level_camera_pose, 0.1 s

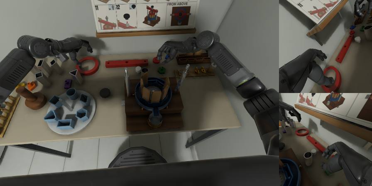R 115 494 491, -45 88 -17, -52 -11 85, 17, tips 15 31 124, 24 63 125, 6 63 125, -10 40 66, -22 39 59. L -272 474 494, 13 97 22, -50 26 -83, 70, tips 15 -4 124, 23 -89 125, 6 -89 125, -10 -41 65, -22 -39 59. Base. Head -4 57. Camera 624, 0 86 51, 100 0 0
R529623373455588483448489585017t500500500i500500500m500500500r500500500l500500500 L432618373513597522450526417070t500500500i500500500m500500500r500500500l500500500 B500500500 E500500

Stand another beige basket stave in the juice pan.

R538627382455589491456487589017l500500499 L432618373513597522450525417070t500499500r500500499
